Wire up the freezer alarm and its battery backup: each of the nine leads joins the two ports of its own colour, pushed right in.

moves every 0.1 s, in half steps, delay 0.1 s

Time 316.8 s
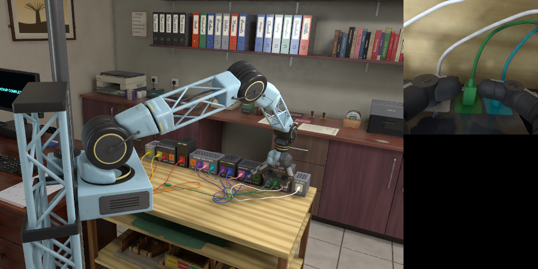C517 R594671620493600505407492537019t500477659i530624658m500519660r470624658e539538541

R478454489500494500500m500502500r500501499
R455452487500486500500t500501499r500502498
R431458490498478501500
R414468490498470501500
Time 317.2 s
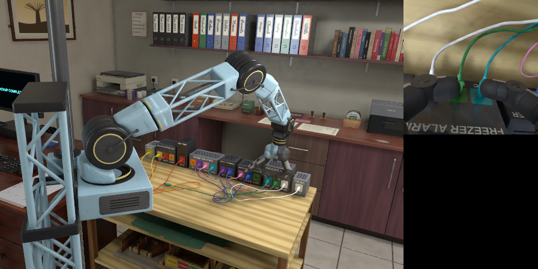C517 R588663618493600505405492531021t500477658i530624658m500520660r470623659e537530538

R403484493499464502500
R397492493499462502500
R395498494499462502500
R395498496498462501500
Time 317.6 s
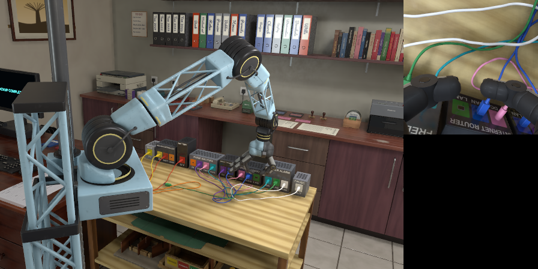C517 R568659616492600502400492506021t500477658i530624658m500521660r470623659e532519535

R395500496498462501500
R394500498501462502500
R396500497501462502500
R397500495499462502500
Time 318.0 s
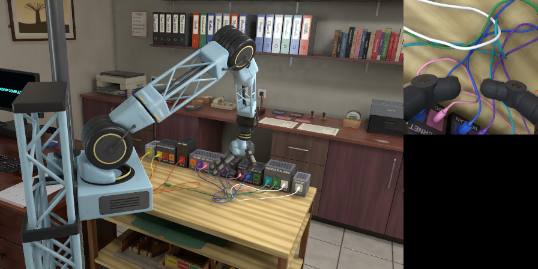C517 R546659616492600500403492478021t500477658i530624658m500521660r470623659e527511536

R395500496498462501500
R395500496498462501500
R393500496499462502500
R395500496499462502500
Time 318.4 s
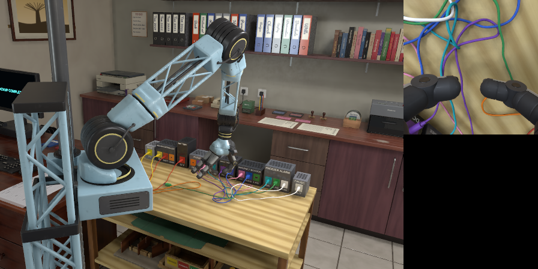C517 R525659615493600497412492453021t500477658i530624658m500521660r470623659e521505539

R395502496498462501500
R396500497500462500500
R394498498500462500500
R395500496498464501500
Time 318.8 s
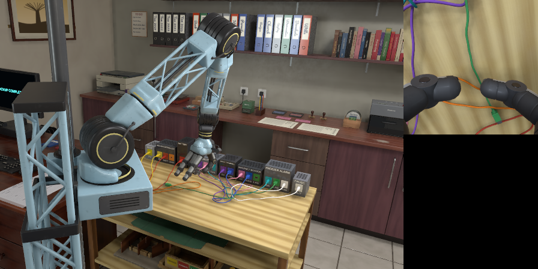C517 R500659614494600495431492428021t500477658i530624658m500521660r470623659e513501545

R395500496498462501500
R395500496499462502500
R395498496501462502500
R395500496500462500500
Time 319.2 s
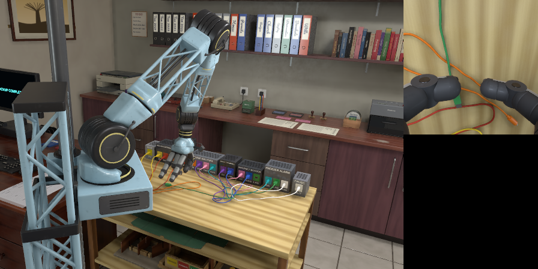C517 R479659613496600493453492412021t500477658i530624658m500521660r470623659e505499551

R393500496500462500500
R393500496498462501500
R397504495498464501500
R395508496498464501500
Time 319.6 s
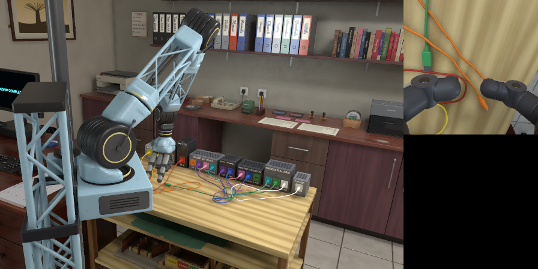C517 R457660612499600491479491403021t500477658i530624658m500521660r470623659e496498560

R401516496500464500500
R412522495500466500500
R428530495500472500500
R444534499501476502500
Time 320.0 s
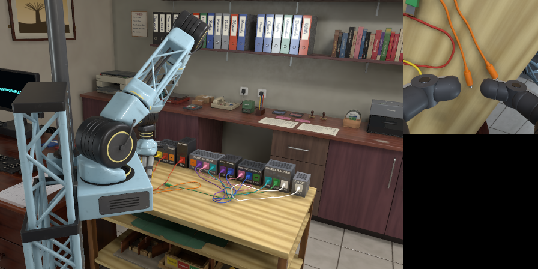C517 R438664611501600491502491400021t500477658i530624658m500521660r470623659e487501570

R460536498501482502500
R475530499500488500500
R485522498500494500500
hold
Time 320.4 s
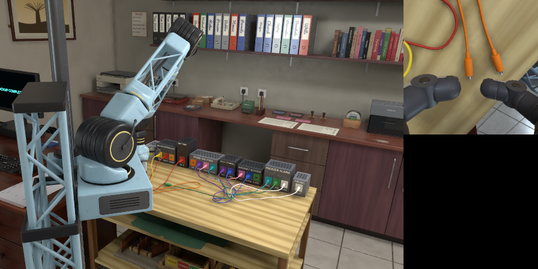C517 R432671611502600491512491401021t500477658i530624658m500521660r470623659e483506577

hold
hold
R502502499r500502498
R509514502t500504500m500496500
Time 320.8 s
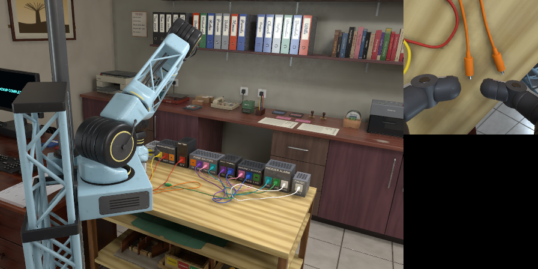C517 R432671611501600491512491401021t500477658i530624658m500521660r470623659e483507577

R517528502500498500500t500502500i500500499m500497499r500501499
R523540502500496500500t500501500i500501499m500499500r500502498
R523546502m500499500
R517546502t500502499i500501499m500495498r500501499
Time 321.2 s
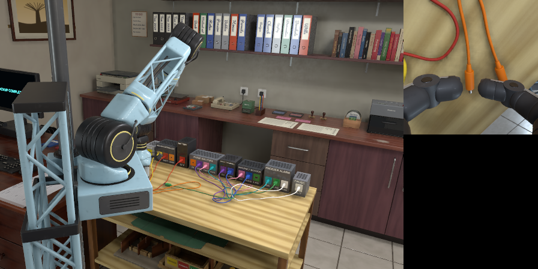C517 R436677611502600491514491401016t500479658i530621660m500518660r470622660e485510579

R511540501t500501500i500503497m500499500r500503497
R506528500m500499500
R502520499t500501500i500505496m500501501r500505496
Rm500501501
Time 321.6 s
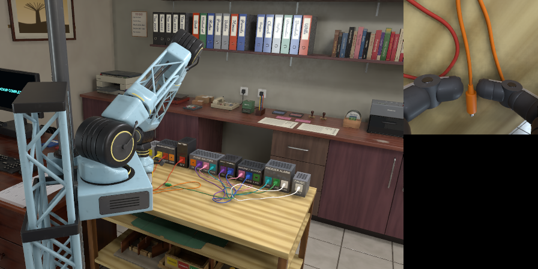C517 R438685611501600491514491401012t500480657i530622660m500516659r470622660e485516583

Rt500500501
Rt500500502i500501499r500501499
R499506496
Rt500500502m500499500
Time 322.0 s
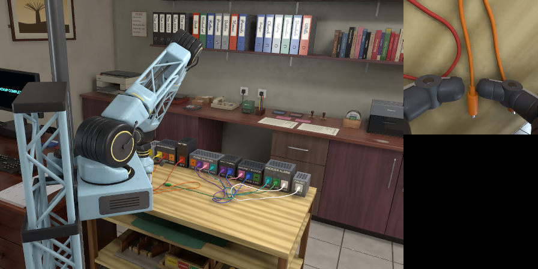C517 R438685612501600492514492401012t500481656i530625657m500517660r470625657e485516583

Rt500504501m500495500
hold
Rm500495500
Rt500503501m500495500
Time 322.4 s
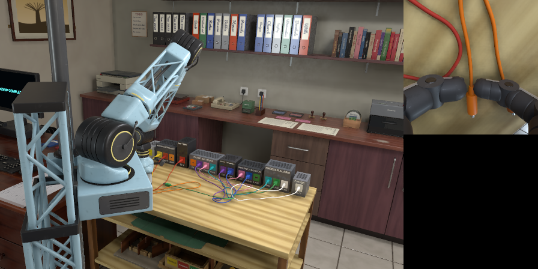C517 R437685612501600492514492401005t500484657i530625657m500512660r470625657e485516583

Rt500503501m500495500
Rm500495500
Rt500499501m500499500
Rt500501500i500497502m500496498r500497502
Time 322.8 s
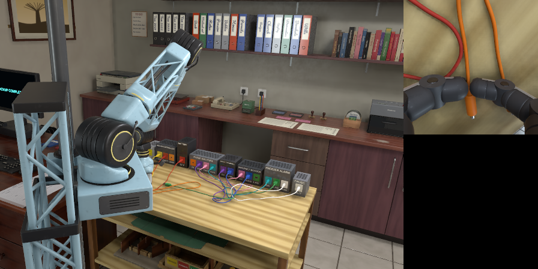C517 R437685612501600492514492401001t500485657i530625657m500509661r470625657e485516583

Rt500502499i500494505m500495497r500494505
R501504496i500493506r500493506
R501498496i500492506r500492506
R501490496i500492506r500492506
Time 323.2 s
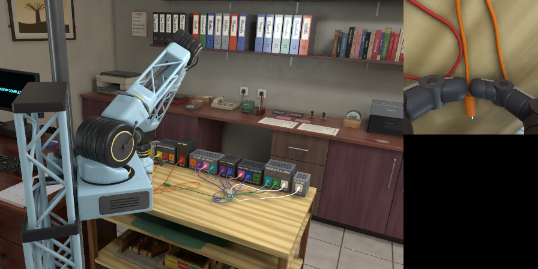C517 R437685612501600492514492401000t500485657i530618663m500508660r470618663e485516583

R501478498t500503500i500493505r500493505
R500468500i500492505r500492505
R499460498t500502500i500493504m500498499r500493504
R498458499i500496503m500497499r500496503
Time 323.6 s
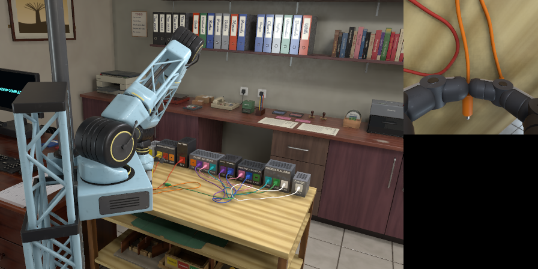C517 R438680611502600491514491401000t500486657i530609668m500507659r470609668e485513581

R500472500i500499501r500499501
R500490500
hold
hold
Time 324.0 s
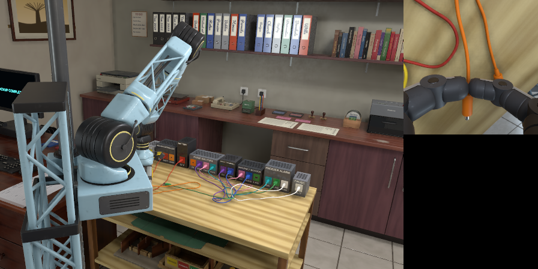C517 R437675611502600491514491401000t500486657i530607670m500507660r470607670e486509578

R502486508500510500500
R505474517500522500500
R507466527500532500500t500503499m500496498
R510468535500540500500i500498501r500498501
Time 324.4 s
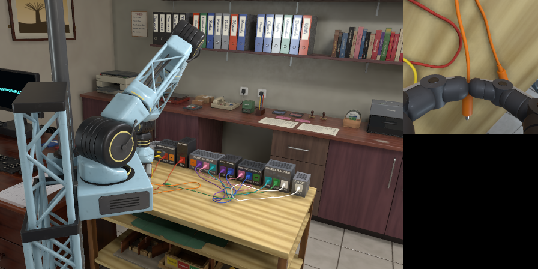C517 R438672614501600491504491400000t500486657i530607670m500507660r470607670e486508577

R513470546500548500500i500495502m500495497r500495502
R513472556500554500500t500504498i500494503m500494496r500494503
R515476562499556498500i500493504m500493496r500493504
R515482564498558499500t500505498i500494503m500492496r500494503
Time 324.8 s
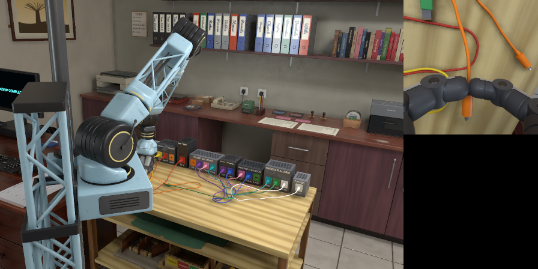C517 R441666624498600491469491405000t500486658i530602672m500507660r470602672e487506574

R516488566500558500500i500494503r500495503
R518494568500560500500r500496502
R517496568500560500500
R515498569500558500500
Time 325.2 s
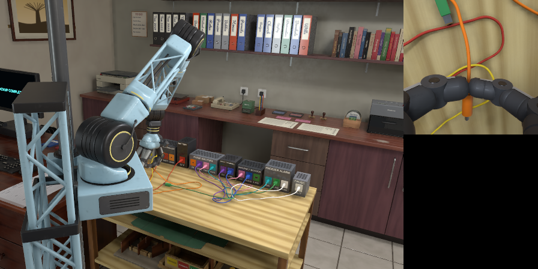C517 R444664640494599491428490431000t500486658i530596676m500507660r470596676e485509578

R516500566499558498500
R518500566499558498500
R517502568500558500500
R517506568500558500500
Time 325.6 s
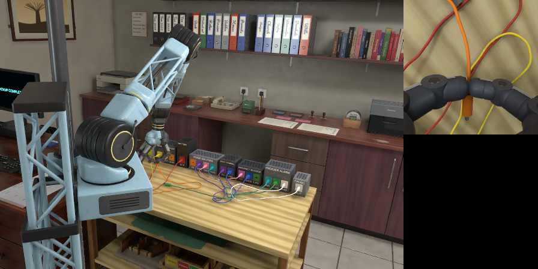C517 R447664652492599493408490462000t500486658i530595676m500507660r470595676e483511581

R518510566500558500500
R515512564500558500500
R519516561500556500500
R516518560502554499500
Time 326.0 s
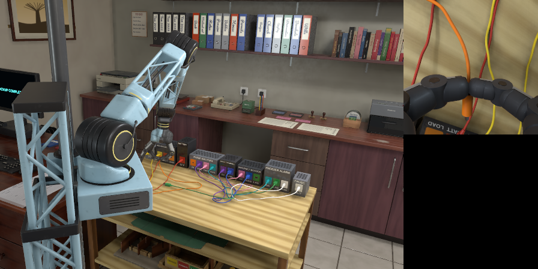C517 R451666667489599496401489508000t500486658i530595676m500507660r470595676e479519588

R516520550502546499500
R514520542502538499500
R514522538500528500500
R514524536500520500500
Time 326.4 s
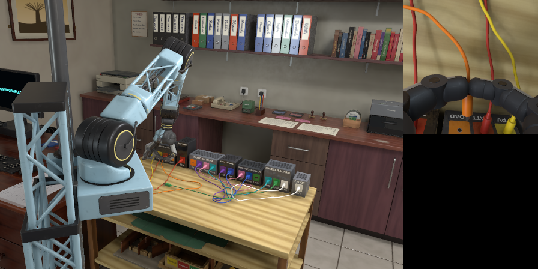C517 R454670676489599499407490534000t500486658i530595676m500507660r470595676e477523591

R509524533502510499500
R506520523i500499500r500499500
R505510511t500503498m500495497r500500499
Rt500503499i500505498m500496498r500505498
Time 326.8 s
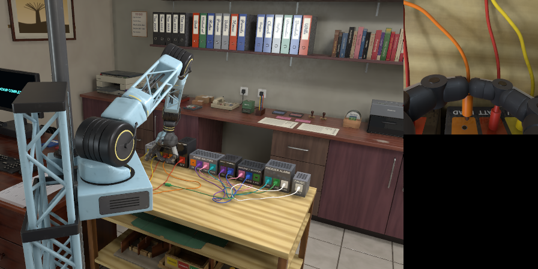C517 R456675682489599500409490540000t500486658i530594676m500507660r470594676e476530595

Ri500508496r500509496
Ri500509496r500509496
R501500502t500503498i500508496m500495497r500507496
R506500509501502502500t500506496i500504498m500491494r500504498
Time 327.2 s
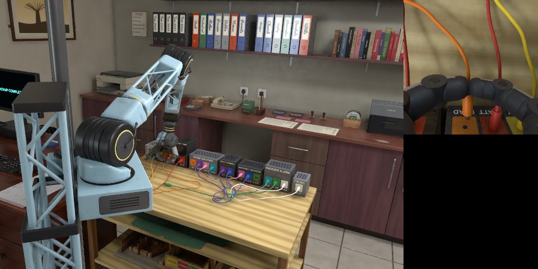C517 R456675682489599500409490540000t500486658i530604672m500507661r470604672e476530595

R510500514499502502500t500508495i500499501m500487491r500499501
R511502516i500495503m500486491r500494503
R508504512i500494503r500494503
R505506509t500508495r500495502
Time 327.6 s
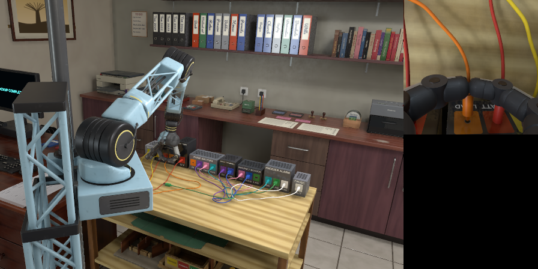C517 R458675685488599499409489541000t500487658i530602673m500507660r470602673e477533596

R505506509i500496502r500495502
R505504509502498499500i500496502r500495502
R505500509504498499500
R505494509506498498500t500510494i500497501m500484489
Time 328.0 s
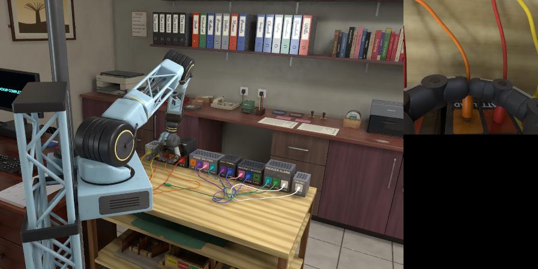C517 R458677687488599500409489540000t500487658i530596676m500507660r470597675e477535597

R505490509506498498500t500512493m500481488
R503486512504496499500t500513491m500479485
R504486514504498499500t500515490m500476483
R506488515t500517489m500474480
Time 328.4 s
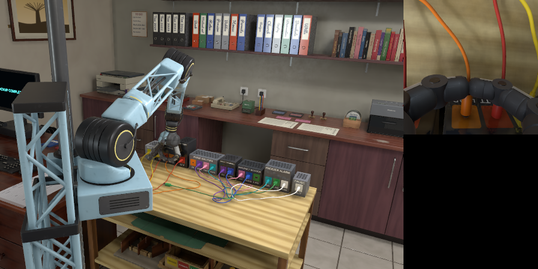C517 R458675688489599503408488538000t500487658i530595676m500506661r470595676e477534596

R506490515t500518488m500473479
R508492514m500472479
R509492518t500519487
R512492522
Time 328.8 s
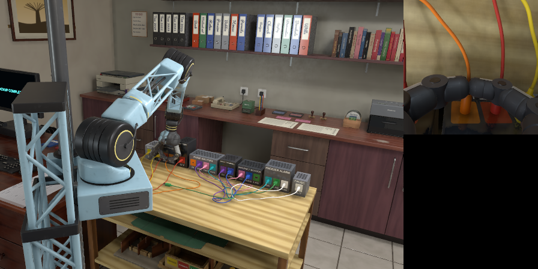C517 R458675688488599502408488538000t500487659i530595676m500506661r470595676e477534597

R513492525
hold
R513492525
hold
hold
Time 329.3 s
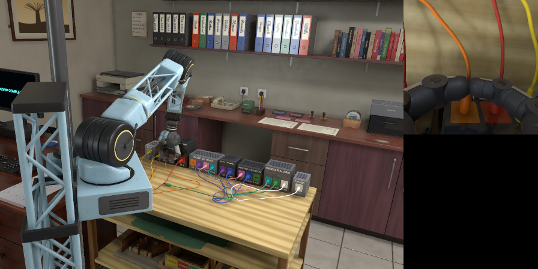C517 R458675688488599502408488538000t500487659i530595676m500506661r470595676e477535597

R509494516t500517488i500503499m500475480r500502499
R505496509t500508493i500514493m500488489r500506497
R503496503t500497499i500521487m500505497r500523487
R500496500t500493500i500524484m500511499r500523486
R499494498t500492500m500512500r500516489
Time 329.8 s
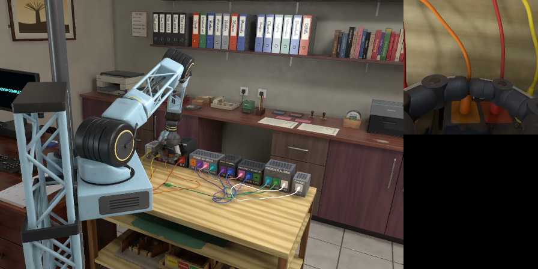C517 R459675688489599503408488538000t500486658i530610668m500509659r470609669e477533596

Rt500494500i500510492m500509501r500511491
R499496498t500498499i500504496m500503500
hold
Rm500499500
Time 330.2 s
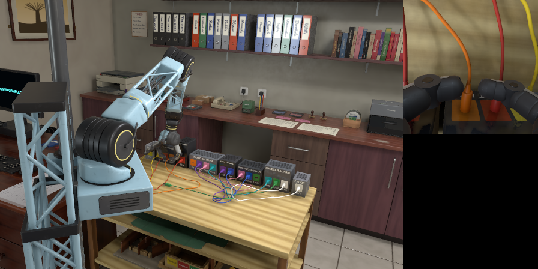C517 R459674688489599504408488538016t500480658i530623658m500518660r470623658e477532596

hold
Ri500501500
R499492498
R499482496t500498500m500502500
R498468492m500503500
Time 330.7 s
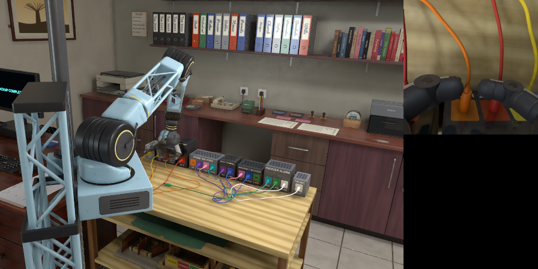C517 R458673688489599504408488538015t500480657i530625656m500518660r470624657e477531595

R497460488500498500500
R498458478499490498500
R499462467499480498500t500499500
R503466460499472498500
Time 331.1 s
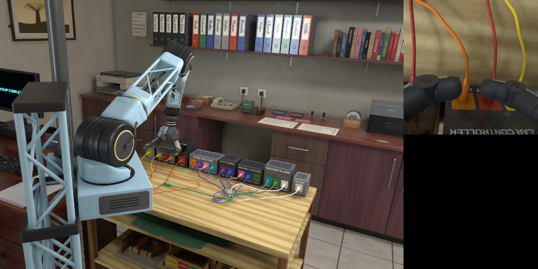C517 R458665685490599503406489533019t500478657i530625657m500520660r470624657e478524591

R508474454498464499500
R508482446498456499500
R509486435499450498500
R512488428499448498500
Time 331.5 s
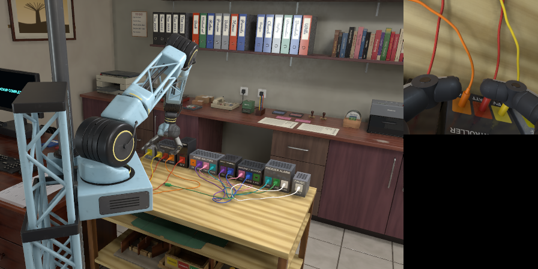C517 R459661674490600500401490506020t500478657i530625657m500520660r470624657e483517585

R513494426499446498500
R513498428499444498500
R513500426499444498500
R515500425499444498500
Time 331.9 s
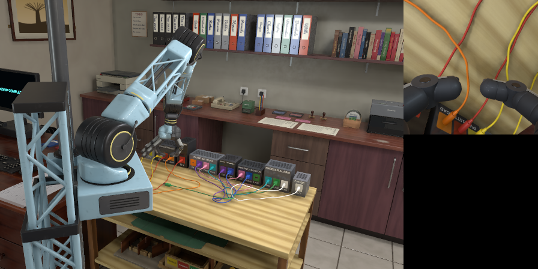C517 R462659659493600498406492467020t500478657i530625657m500520660r470624657e489511577

R513504426499444498500
R513510428499446498500
R512514428499446498500
R512520430499446498500
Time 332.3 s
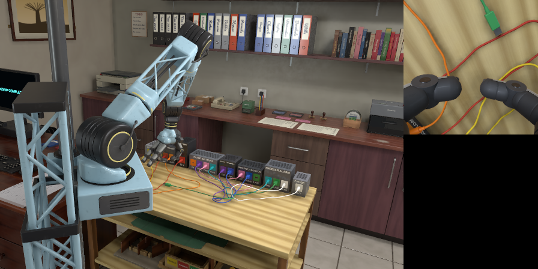C517 R464660646495600496423494436020t500478657i530625657m500520660r470624657e494508572

R512526437499448498500
R509530450500456500500
R506532461500462500500
R505530472502472499500
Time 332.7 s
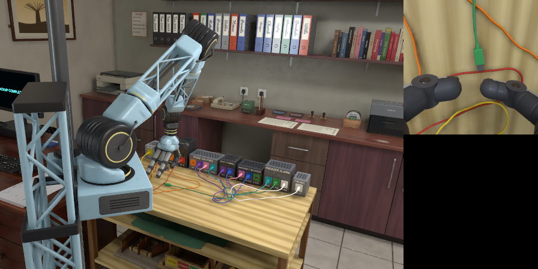C517 R466665633498600495451495413020t500478657i530625657m500520660r470624657e498508568

R503526481502480499500
R501514489500490500500
R501506496
hold
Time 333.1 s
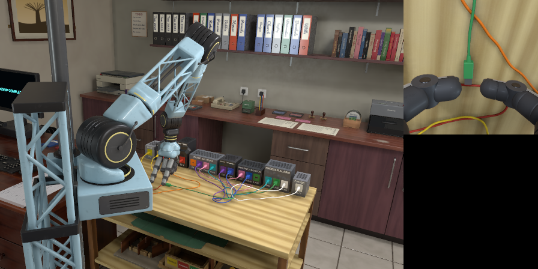C517 R467670629498600496466496406020t500478657i530625657m500520660r470624657e500510568

R500500500500500500500
R502502499t500502500m500498500
R506516498t500501500
R510530497500498500500t500503499i500498502m500495498r500497502
R512544497t500502500i500499500m500498500r500500499
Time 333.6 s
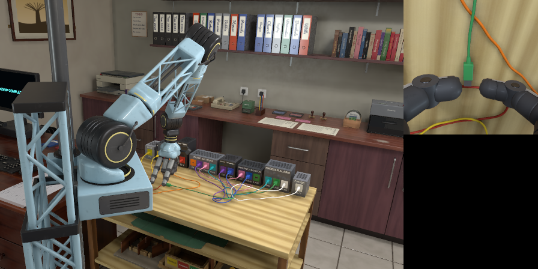C517 R468672629498600496466496406018t500479657i530625657m500519660r470624657e501511569

R512550497i500499501m500497499r500499501
R510548497t500500501i500501499m500501501r500503498
R506542498t500500501i500504496
R504528499i500503497m500501501
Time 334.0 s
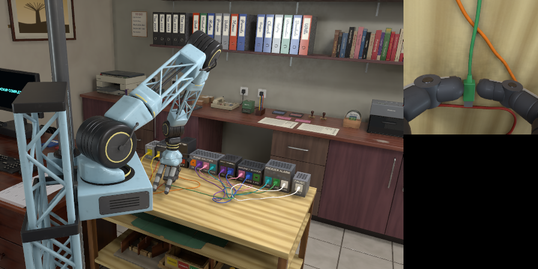C517 R470682628498600496467495406014t500480658i530622659m500517659r470625657e502519573

R501520498i500503497
hold
hold
Rt500500501i500503498m500499500
